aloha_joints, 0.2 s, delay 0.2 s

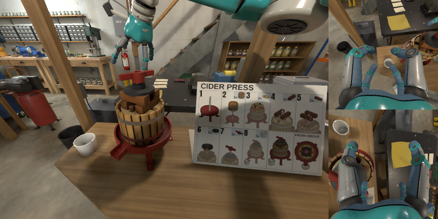R joints 77 31 -54 84 59 -78 128, 600 -50 1059, 48 24 -84, 43 -90 -1, 126, tips 0 -72 123, 73 0 123, 0 73 123, -70 0 124. L joints 48 75 -37 123 62 -52 169, 520 251 1095, 70 -39 -60, 2 -83 56, 49, tips 0 31 123, 32 0 123, 0 -31 123, -32 0 123. Torso joints 480. Base. Head -17 30. Camera 163 -26 1098, 83 -25 -50, -29 -96 0
[0.842, 1.312, -0.654, 2.152, 1.089, -0.916, 2.949, 0.39, 0.000, 0.031, 0.123, 0.032, 0.000, 0.123, 0.000, -0.031, 0.123, -0.032, 0.000, 0.123, 1.346, 0.535, -0.944, 1.459, 1.035, -1.366, 2.242, 1.00, 0.000, -0.072, 0.123, 0.073, 0.000, 0.123, 0.000, 0.073, 0.123, -0.070, 0.000, 0.124, 0.480, 0.000, 0.000, 0.000, -0.298, 0.524]

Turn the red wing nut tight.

[0.842, 1.314, -0.654, 2.151, 1.091, -0.915, 2.948, 0.38, 0.000, 0.031, 0.123, 0.032, 0.000, 0.123, 0.000, -0.032, 0.123, -0.032, 0.000, 0.123, 1.317, 0.569, -0.964, 1.733, 1.003, -1.462, 2.447, 1.00, 0.000, -0.073, 0.122, 0.073, 0.000, 0.123, 0.000, 0.073, 0.123, -0.073, 0.000, 0.123, 0.480, 0.000, 0.000, 0.000, -0.296, 0.524]
